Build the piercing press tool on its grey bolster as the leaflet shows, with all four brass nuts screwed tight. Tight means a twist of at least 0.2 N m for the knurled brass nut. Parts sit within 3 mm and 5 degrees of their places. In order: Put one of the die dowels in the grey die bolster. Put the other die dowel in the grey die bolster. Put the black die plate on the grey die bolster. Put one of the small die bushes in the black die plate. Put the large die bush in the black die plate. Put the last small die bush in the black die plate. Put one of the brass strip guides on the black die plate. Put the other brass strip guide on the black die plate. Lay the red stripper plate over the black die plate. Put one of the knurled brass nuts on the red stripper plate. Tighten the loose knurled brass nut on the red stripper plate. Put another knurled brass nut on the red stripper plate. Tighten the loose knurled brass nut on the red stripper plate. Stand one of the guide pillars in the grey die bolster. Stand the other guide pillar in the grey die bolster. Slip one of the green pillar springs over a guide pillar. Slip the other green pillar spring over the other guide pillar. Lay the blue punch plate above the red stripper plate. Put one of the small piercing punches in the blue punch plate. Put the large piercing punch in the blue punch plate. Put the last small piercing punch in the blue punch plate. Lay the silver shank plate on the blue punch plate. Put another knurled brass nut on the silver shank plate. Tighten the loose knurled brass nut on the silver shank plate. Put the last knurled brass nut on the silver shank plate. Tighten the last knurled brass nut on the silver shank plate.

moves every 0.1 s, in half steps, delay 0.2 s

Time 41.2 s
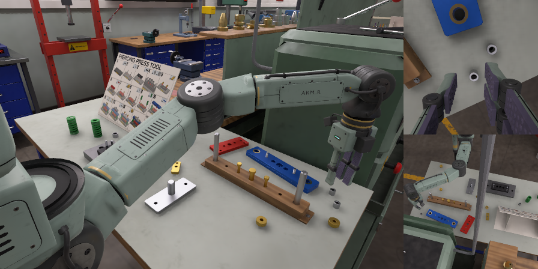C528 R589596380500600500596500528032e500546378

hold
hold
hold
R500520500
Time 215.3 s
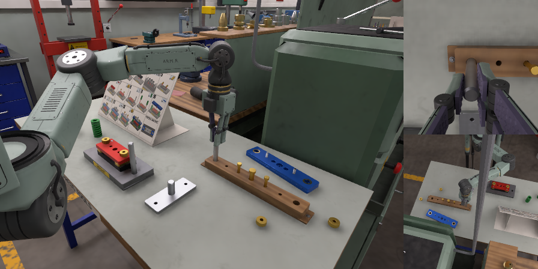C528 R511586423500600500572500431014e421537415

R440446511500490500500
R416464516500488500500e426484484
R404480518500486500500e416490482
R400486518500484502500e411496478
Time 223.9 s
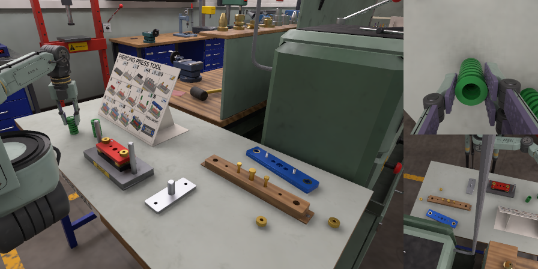C528 R371601479500600500596500528031e357556391

R502496500
R508474494500498500500
R518446484500496500500e500470490
R537436463500494500500e494462482
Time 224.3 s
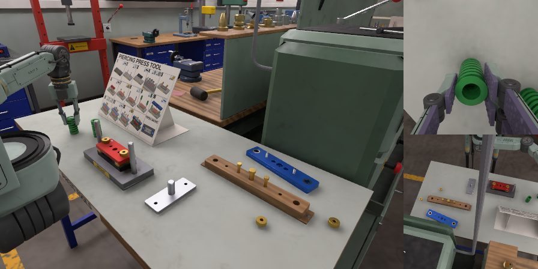C528 R372599478500600500596500528030e357555390

R557436447500490500500e487464472
R565440438498486500500e487466470
R569438436498486498500e491464472
R571438436498488498500e495464474
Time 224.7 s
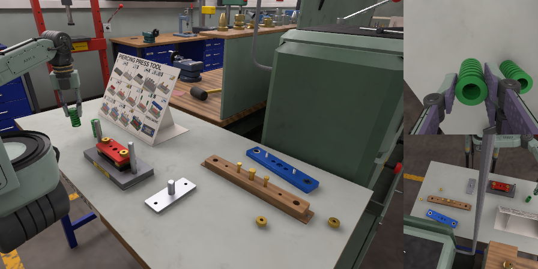C528 R383585468499600501594500535030e355547385

R569440436498488498500e500466480
R569440436498486498500e504464482
R567442438498486500500e508462484
R567442438498488500500e508472492
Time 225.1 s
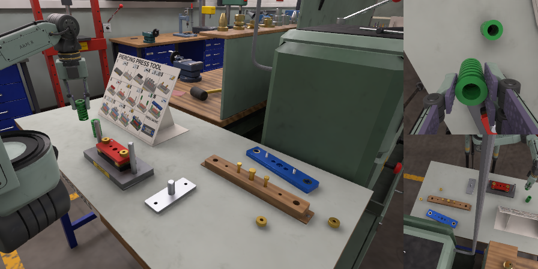C528 R398572454500600501590500544030e354539379

R565450440498488498500e506490502
R547486457498492498500
R529520475e496502496
R512522490e496498492
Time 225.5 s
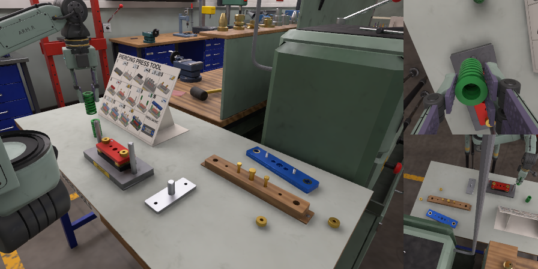C528 R411564442500600501586500551030e355535379

R504508496
hold
hold
R500508500
R500516500502500502500
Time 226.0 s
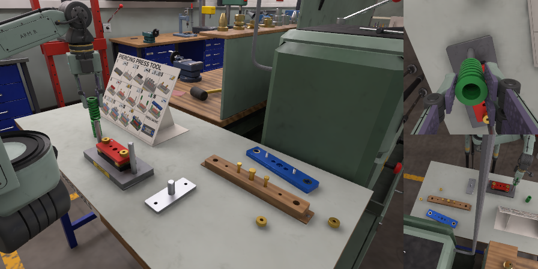C528 R413567441500600500586500551030e355535378

R500516500
R500510500500500500500
R500506498
hold
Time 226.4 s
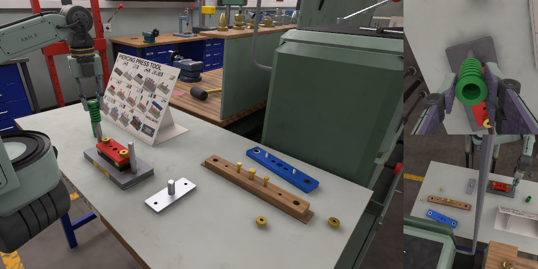C528 R413569441500600501586500551030e354537378

hold
hold
R500516500
R500534500e492514498
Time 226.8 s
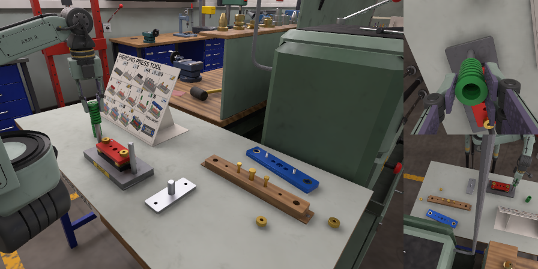C528 R413570441500600501586500551030e354537378

R498542500e490516496
R500540500e490518498
R500542500e492520500
R500542500e492520500
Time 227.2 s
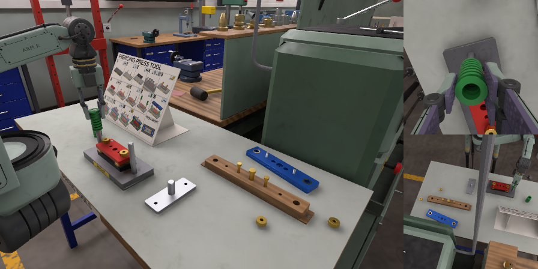C528 R413579441500600500586500551030e352541377

R500540500e492520500
R500538500e494518500
R500540500e494520500
R500536500e494518500
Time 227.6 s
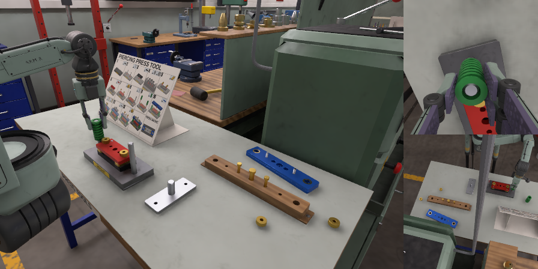C528 R413588441500600500586500551030e350545377

R500528500e496512500
R500522500
R500510500
hold
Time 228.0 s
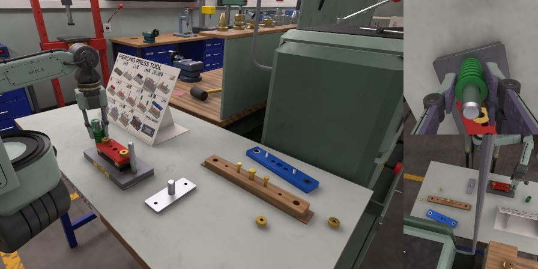C528 R413595441500600501586500551030e349548378

hold
R500504500500500500510
hold
R500502500
hold
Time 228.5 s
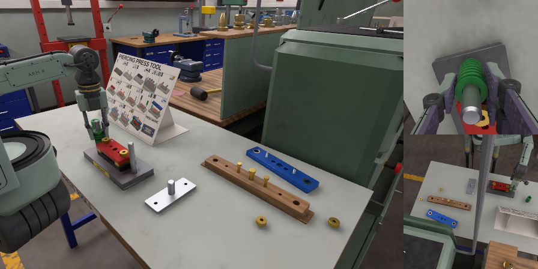C528 R413595441500600501586500551036e349549378

hold
hold
R500468500500500500509
R498440506
R485438534e518470512
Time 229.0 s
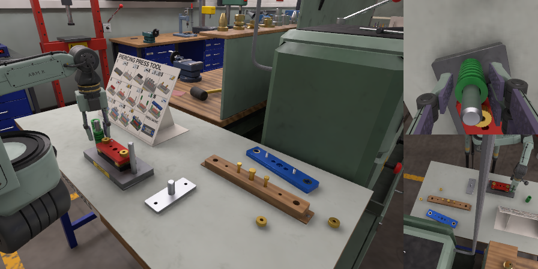C528 R413595441500600500586500551041e350548378

R470454567e525478525
R458472589e529492537
R454486597500500500500e533500543
R452494599e537502547
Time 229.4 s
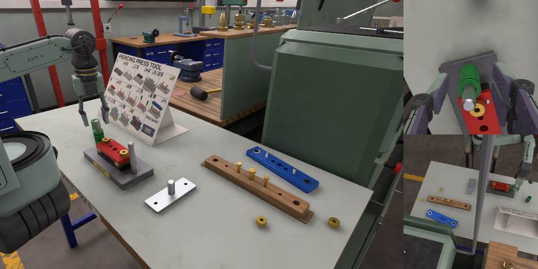C528 R408582451500600500586500551050e355543383

R456502591e537504545
R469524563e523514531
R483542534e506522516
R492532516e498516504
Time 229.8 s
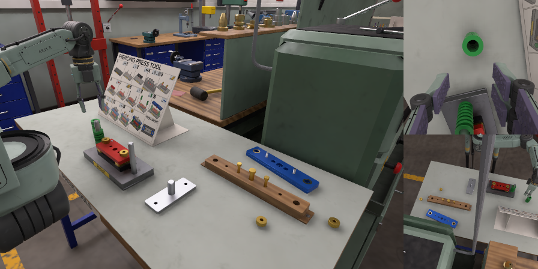C528 R398582471501600499586500551050e362545392

hold
R500500500
R500500500500500500500
hold
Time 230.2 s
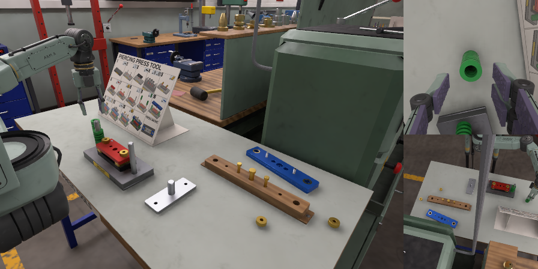C528 R397587474500600500586500551050e362547393

hold
R500522498
R500542500
R500548500
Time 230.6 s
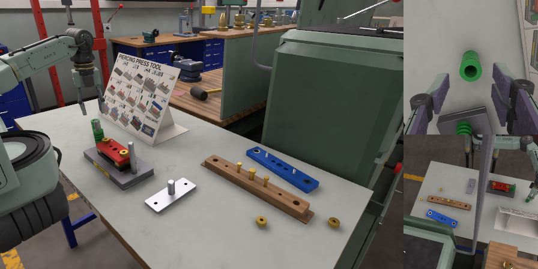C528 R397587474500600500586500551050e362548393

R500542500e492514496
R500540500
R500534500
R500520500
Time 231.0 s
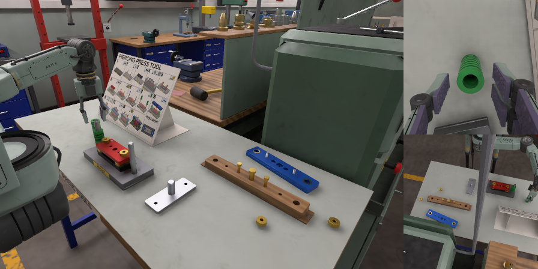C528 R397597473500600500586500551050e360552393

hold
R500500500
hold
R500500500500500500460
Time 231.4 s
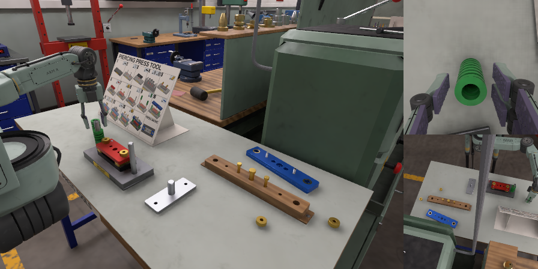C528 R397601474500600500586500551050e359554392

R500500500500500500460
R500500500500500500460
R500500500500500500460
R500500500500500500465
hold
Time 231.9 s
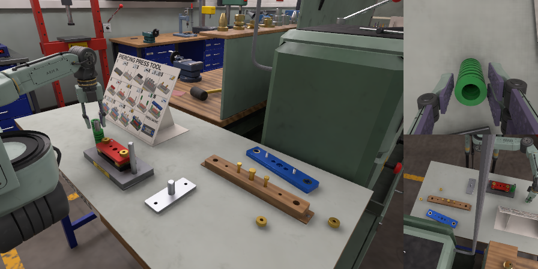C528 R397601474500600500586500551031e359554393

R502496498
R508476494
R520452488
R545448471e506470496
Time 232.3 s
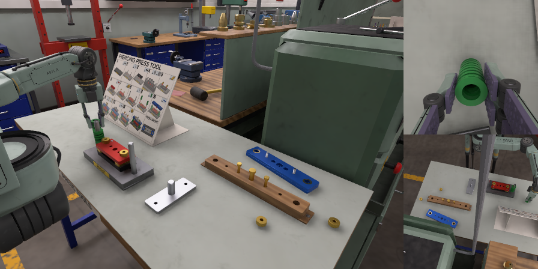C528 R397600473500600500586500551030e359553392

R569454454e504468492
R581460446e506472496
R581460446e510474500
R579460444e512476502
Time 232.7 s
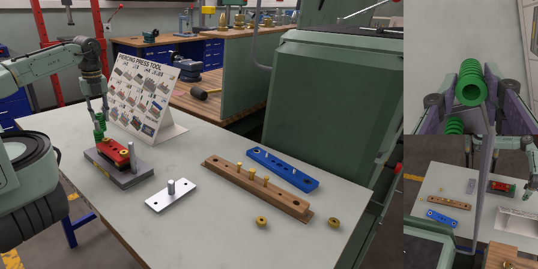C528 R409590466500600501586500551030e361546391

R575460442e514474502
R571460436e512472498
R564460430e510470496
R558458425e508470492
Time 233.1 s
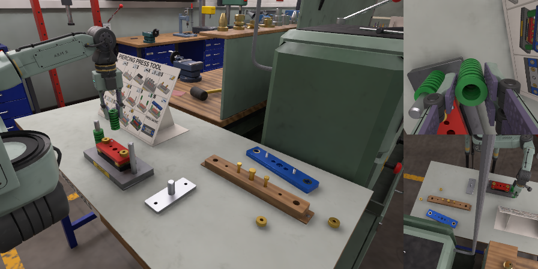C528 R426581453500600501586500551030e363540391

R552458419e506468488
R546458413e504482492
R540460413e502492496
R534462411e502494498
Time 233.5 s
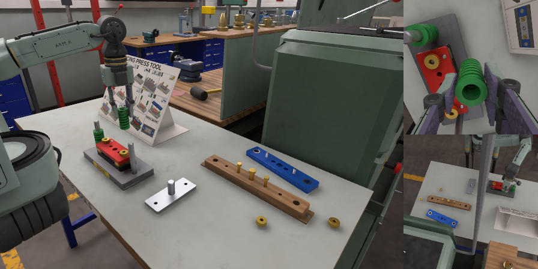C528 R438573436500600501586500551030e364534389

R530462409e504496502
R530464409e506496504
R528474415e510496508
R521502441
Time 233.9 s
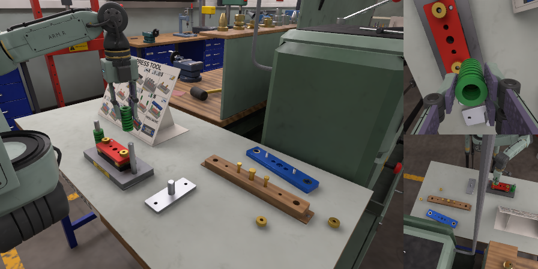C528 R445564416500600501586499551030e365533389

R509528470
R504524488
hold
hold
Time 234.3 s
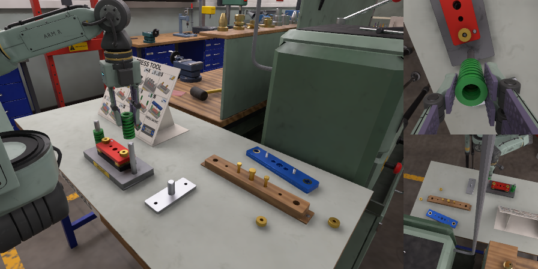C528 R449566405500600500586500551030e365535390

hold
R500508502
R500518504502500500500
R500518502
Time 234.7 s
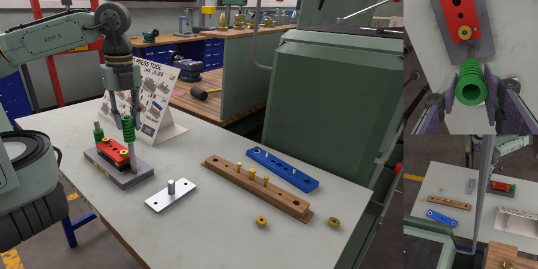C528 R449567405500600500586500551030e365535390

R500510500
R500504500
hold
hold
